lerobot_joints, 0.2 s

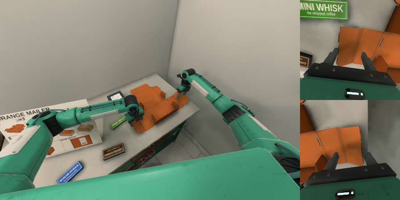R joints 49 37 -45 72 57 -96 -6, 678 -366 55, -2 3 -100, 45 -89 -3, 73. L joints 63 24 -86 106 63 -87 107, 484 27 53, 2 -3 -100, 45 -89 4, 72. Torso joints 745. Base. Head -9 49. Camera 131 -13 673, 65 -10 -75, -15 -99 0
{"right_j1.pos": 49.5, "right_j2.pos": 37.5, "right_j3.pos": -44.7, "right_j4.pos": 71.8, "right_j5.pos": 56.8, "right_j6.pos": -95.5, "right_j7.pos": -6.4, "right_grip.pos": 66, "left_j1.pos": 62.5, "left_j2.pos": 24.5, "left_j3.pos": -86.0, "left_j4.pos": 106.2, "left_j5.pos": 63.0, "left_j6.pos": -87.4, "left_j7.pos": 107.4, "left_grip.pos": 66, "t1.pos": 744.6, "forward.pos": 0.0, "left.pos": 0.0, "turn_left.pos": 0.0, "pan.pos": -8.7, "tilt.pos": 48.6}

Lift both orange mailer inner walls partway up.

{"right_j1.pos": 49.0, "right_j2.pos": 36.7, "right_j3.pos": -44.6, "right_j4.pos": 67.1, "right_j5.pos": 57.1, "right_j6.pos": -92.9, "right_j7.pos": -10.1, "right_grip.pos": 65, "left_j1.pos": 60.2, "left_j2.pos": 26.8, "left_j3.pos": -86.9, "left_j4.pos": 107.4, "left_j5.pos": 60.2, "left_j6.pos": -84.6, "left_j7.pos": 106.9, "left_grip.pos": 65, "t1.pos": 744.1, "forward.pos": 0.0, "left.pos": -0.1, "turn_left.pos": 0.0, "pan.pos": -8.7, "tilt.pos": 48.6}
